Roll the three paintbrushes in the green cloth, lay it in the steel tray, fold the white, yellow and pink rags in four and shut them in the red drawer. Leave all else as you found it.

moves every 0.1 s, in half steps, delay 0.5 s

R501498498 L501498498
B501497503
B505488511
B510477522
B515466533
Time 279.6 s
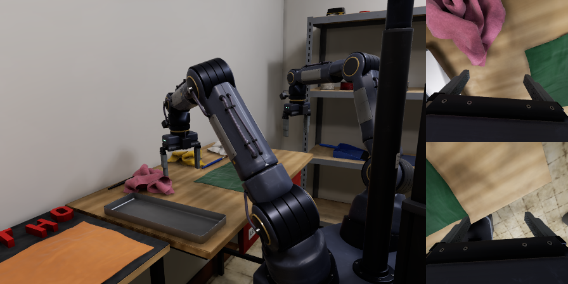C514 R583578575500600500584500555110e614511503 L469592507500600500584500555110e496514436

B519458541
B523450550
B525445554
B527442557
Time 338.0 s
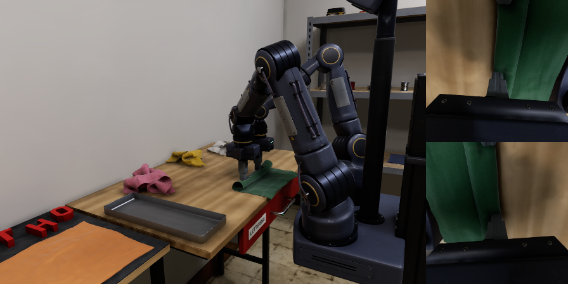C514 R539606547500600500415500553000e603502549 L522606520500600500584500446000e539504456

R514502492 L513504491
R514504492 L513504491
R512504493 L511504492
R508502494 L508504494
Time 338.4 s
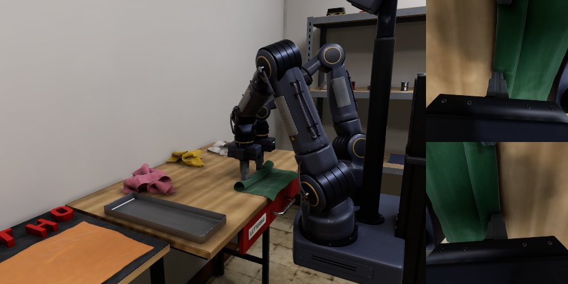C514 R541606546499600500415500553000e605502549 L524606519500600500584500446000e539504456

hold
hold
R504492499502500499510 L503494498500500500510
R506482498500500500520 L505484496500500500520
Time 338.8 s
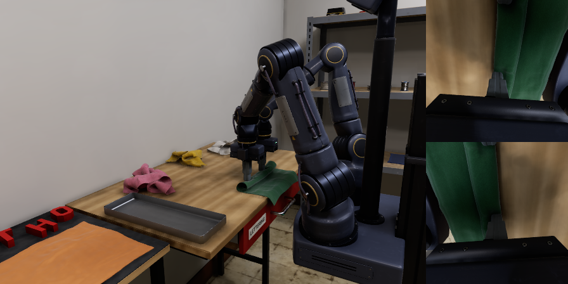C514 R543606545499600500416500554000e607501549 L526606518500600501584500446000e540503454

R503478498500500500500 L504480499
R503482498500500500540 L504482499500500500540
R505490496500500500532 L505490496500500500539
R510494493500500500539 L508494494500500500540
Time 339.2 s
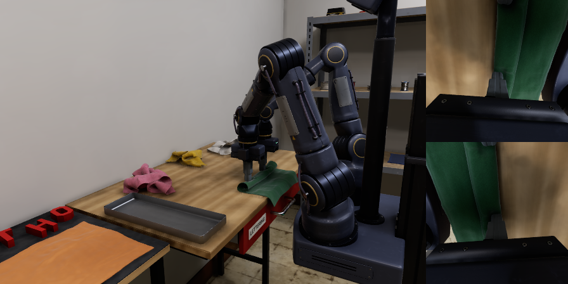C514 R544606545500600500416500554000e607501549 L526605518500600500584500446000e540503454

R511496492 L511496492500500500532
R511498492 L512498493
R508502494 L508502494
R504506499 L503506498
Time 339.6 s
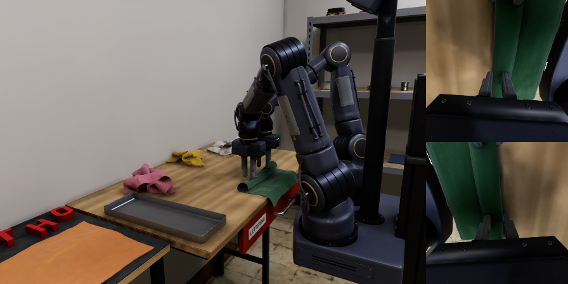C514 R544602544500600500416500554032e610501549 L527602517500600500584500446025e541503452

R503510500 L500508500
R502512499 L500512500
R502514499 L502514499
R500516500 L502516499
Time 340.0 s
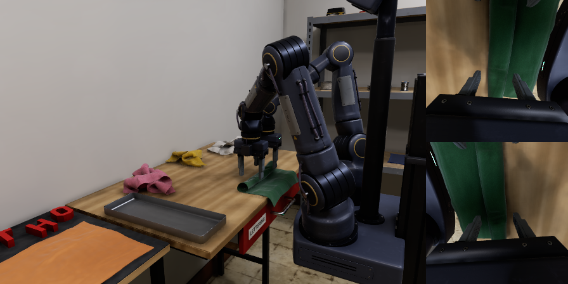C514 R546602543500600500416500554064e612500549 L529602516500600500584500446064e542502450

R500520500 L502520499
R502520499 L502522499
R502512499 L502512499
R502504499
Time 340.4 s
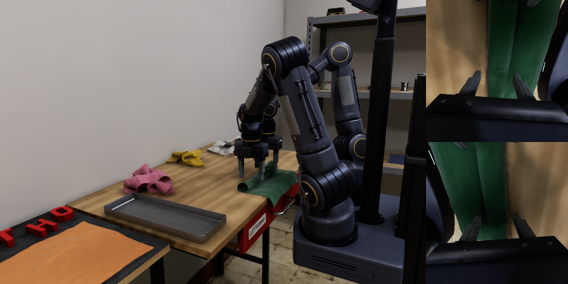C514 R547604543500600500416500554064e611501549 L529604516500600500584500446064e542502451

hold
L502500499
R502498499500500500497 L502500499500500500497
hold
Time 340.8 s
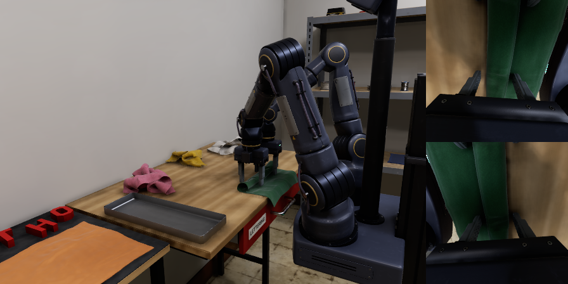C514 R547608543500600500416500554064e608501549 L529608516501600500584500446064e541503454

hold
R500498500500500500497 L502498499500500500497
hold
R502500499500500500497 L500498500500500500497
hold
R502500499500500500497 L502500499500500500497
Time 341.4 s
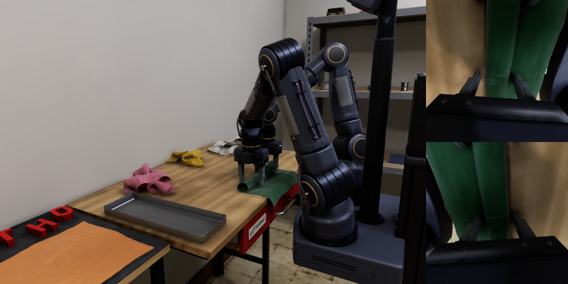C514 R547609543500600500416500554061e608501549 L529608516501600500584500446062e540503454

hold
R502498499500500500497 L502500499501500502497
hold
R502498499500500500497 L502498499500500500497
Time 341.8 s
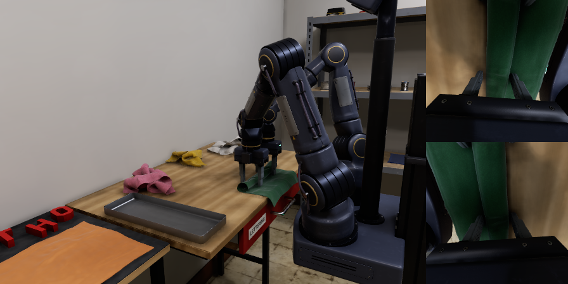C514 R546609543500600500416500554055e607501549 L529608516501600500584500446056e540503454

hold
R502500499501500502497 L502500499500500500497
hold
R502498499500500500497 L502498499500500500497
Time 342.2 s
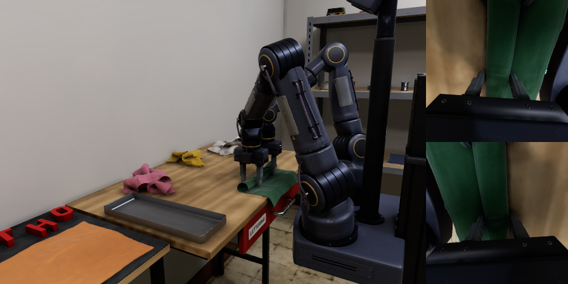C514 R547609543500600500416500554049e607501549 L529608516500600500584500446050e541503454

R500498500
R500500500500500500497 L500498500500500500497
hold
R502500499500500500497 L502500499500500500497
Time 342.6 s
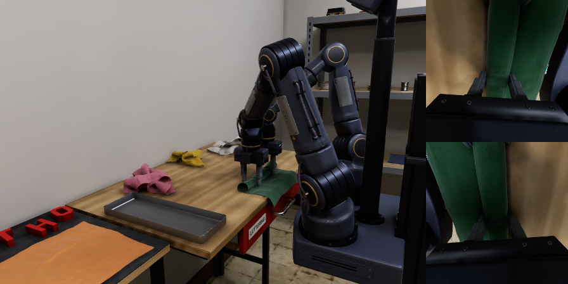C514 R547609543500600500416500554043e608501549 L529608516500600500584500446044e541503454

hold
R502498499500500500497 L502500499500500500497
hold
R502498499500500500497 L503498500500500500497
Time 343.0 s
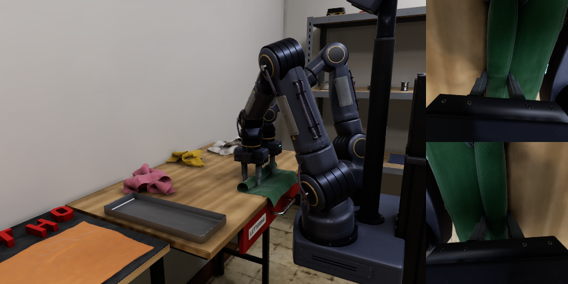C514 R546609543500600500416500554037e607501549 L529608516501600500584500446038e541503454

hold
R502500499500500500497 L502498499500500500497
hold
R502498499500500500497 L502500499501500502497
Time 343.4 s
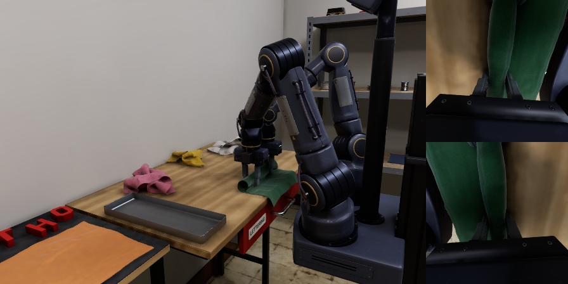C514 R547609543500600500416500554031e607501549 L529608516501600500584500446032e540503454

hold
R502498499500500500497 L502498499500500500497
hold
R500500500500500500497 L500500500500500500497
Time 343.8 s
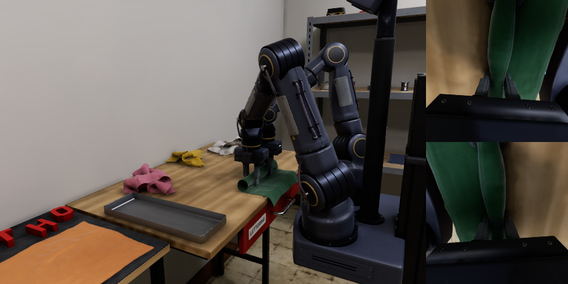C514 R547609543500600500416500554026e607501549 L529608516501600500584499446026e540503454

hold
R502500499501500502497 L502500499500500500497
hold
R502498499500500500497 L502498499500500500497
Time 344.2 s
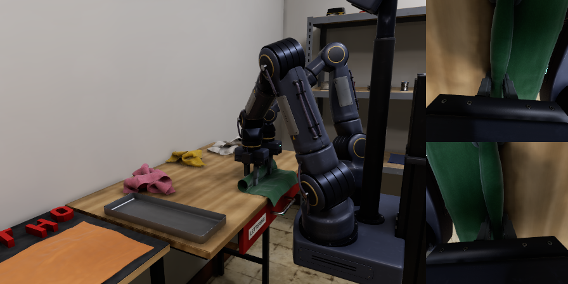C514 R547608543500600500416500554020e607501549 L529608516500600500584500446021e541503454

hold
hold
hold
hold
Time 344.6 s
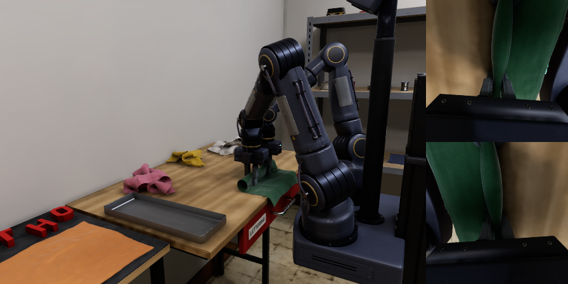C514 R546609543500600500416500554015e607501549 L529608516500600500584500446015e540503454

hold
Re500502510
Re501506522
Re500506524 Le507498502
Re500506524
R498498501501500502500 L498498501501500502500
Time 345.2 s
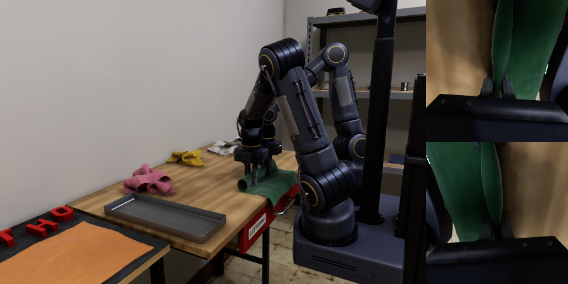C514 R547609543500600500416500554014e608501549 L529608516501600500584500446015e541503454

R495498504502500503500 L495498504502500503500
R491496504502500503500 L491496504502500503500
R489494505502500503500 L489494505502500503500
R489496508505500506500 L486496508503500508500
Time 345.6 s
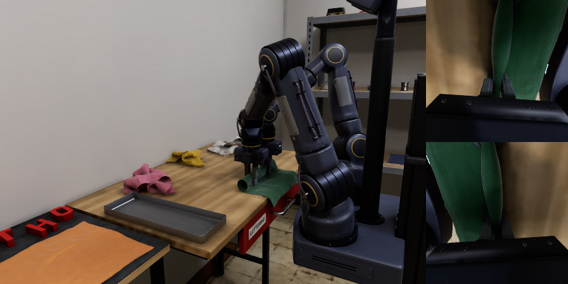C514 R547609543500600500416500554014e608502552 L529608516501600500584500446015e541503454

R484498509505500511500 L484496509505500511500
R481498511507500512500 L481498511508500511500
R476498515509500513500 L476498515509500513500
R473498517509500513500 L475498516508500514500
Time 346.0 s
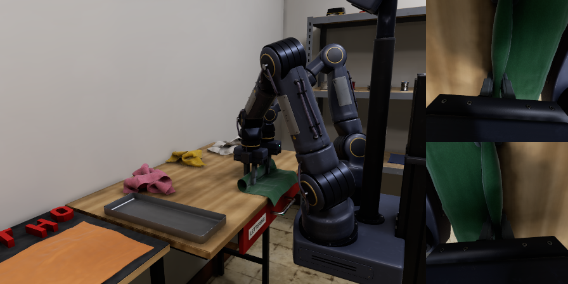C514 R545608544498600501416498554014e608502554 L528608517499600502584502446015e541503454

R473498517509500513500 L472498516508500514500
R475498516509500513500 L473498514509500513500
R476498515508500514500 L475498513508500514500
R479498513509500516500 L479498513509500516500
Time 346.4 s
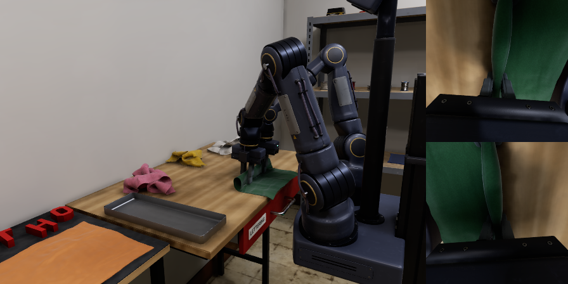C514 R542608546492600505416490554014e608502554 L524607519493600506584509447015e542503454

R479496513513500518500 L479498513511500519500
R481496511514500519500 L480496510513500521500
R483496510513500521500 L481496509513500521500
R485496511513500521500 L484496509513500521500
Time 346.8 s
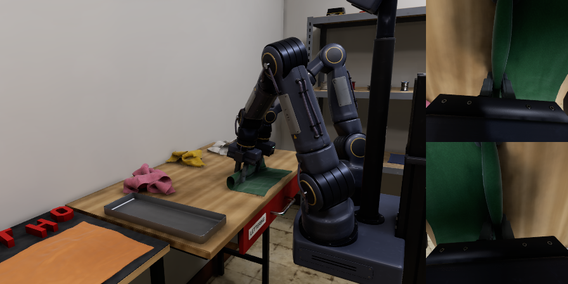C514 R535608550481597512418477552014e607502552 L518607523482597513582522448015e543502455

R485496511513500521500e499498486 L484496509513500521500
R489496508513500521500e498498484 L488496507513500521500
R492496506514500519500e498496477 L491496504513498521500
R495496504515500521500 L494496502514498522500
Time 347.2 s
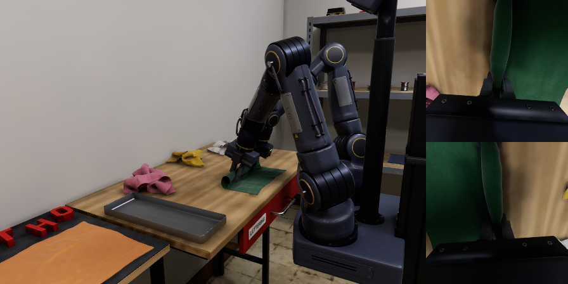C514 R530607553468593521422462550014e607501549 L513607526468593521578538450015e546501456

R497496502514500522500 L496496501514500522500
R498496501514500522500 L497496500514500522500
R500496503515502521500 L497496500514500522500e544502533
R500496503516502523500 L497498500514498522500
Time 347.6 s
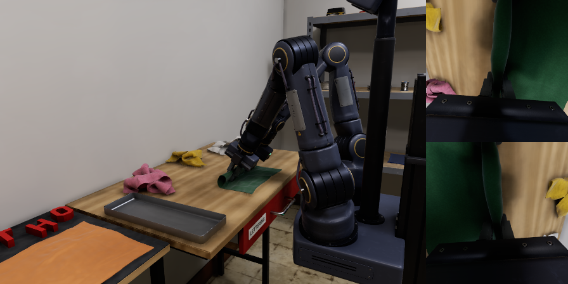C514 R527607555456586527428448546014e607501547 L510607528457586528572552454015e551501458

R498496501515500524500 L499498498515498524500
R497496500510500517500 L500498500513500518500
hold
hold
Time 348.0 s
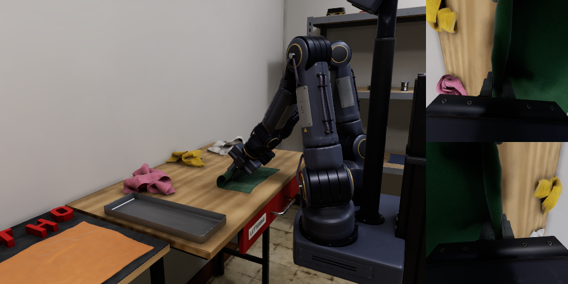C514 R526606555443574536437433540014e606500541 L509606528444574536563567460015e561500464

hold
R500496500501500502496 L498496501
R498494501501500502512 L497494502500500500511
R498494501 L497494502
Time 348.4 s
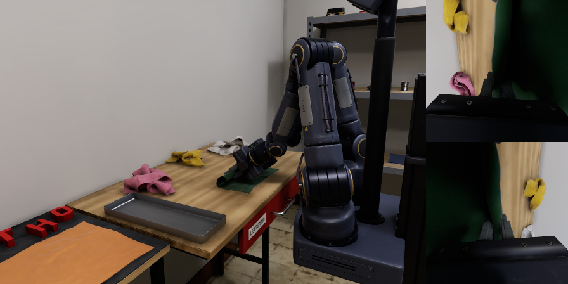C514 R526605555433561543448421533014e601501539 L509605528433561543552579468015e563501469

L498494501
R500496500
hold
hold
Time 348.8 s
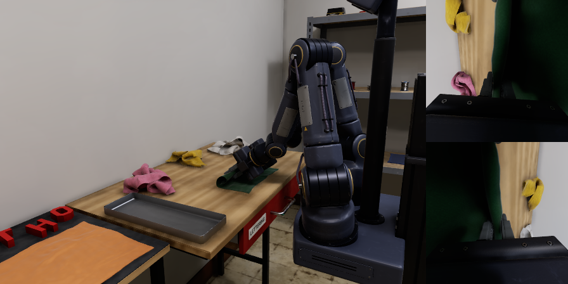C514 R526605556433560543449420532014e601501539 L508605529433560543551580468015e563501469

hold
hold
R513490491498498497500 L511490492499498498500
R524482485 L522482486498498497500
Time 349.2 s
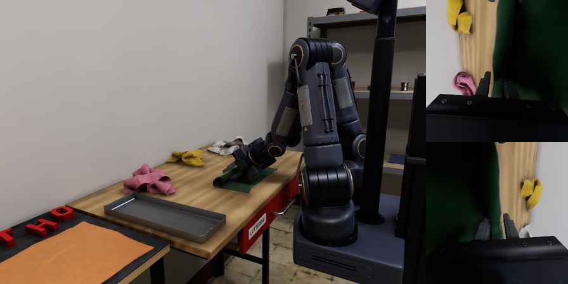C514 R525604556433560543449420532026e601501539 L508604529433560543551580468025e563501468

R525476484498498497500 L528478484498498497500
R524478485498498497500 L524480485498498497500e519492461
R524482485498498497500 L522480486498498497500e515494462
R522484486496498495500 L521482485496498495500e506494461
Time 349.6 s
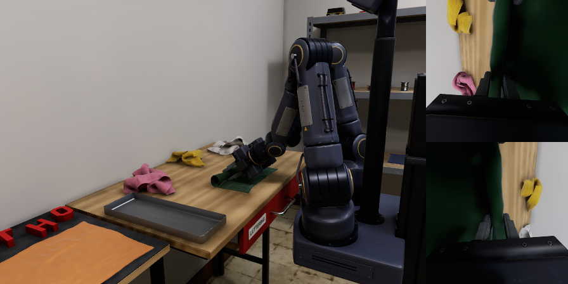C514 R525604556433560543449420532026e601501539 L508604529433560543551580468025e563501468

R520484490493500488500 L518486484493498488500e495494456
R522486494489500481500 L517486483489498481500
R522488494487500479500 L514488482487500479500
R523488498487500479500 L512488479486500478500
